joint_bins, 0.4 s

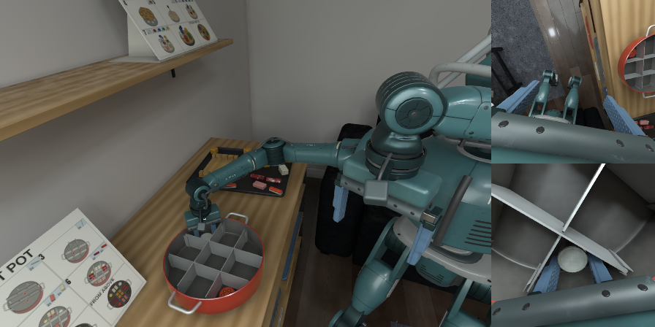R joints 58 72 -62 70 -98 84 -75, 447 -562 24, 1 0 -100, 95 -32 1, 45. L joints 143 -4 -114 61 -32 97 -123, 413 -52 402, 0 0 -100, 0 -100 0, 110. Torso joints 318. Base. Camera 751 61 725, -54 -67 -52, -75 65 -6

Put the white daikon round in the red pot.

132 130 130 131 128 134 129 112 128 128 128 128 128 128 128 255 128 128 128 128
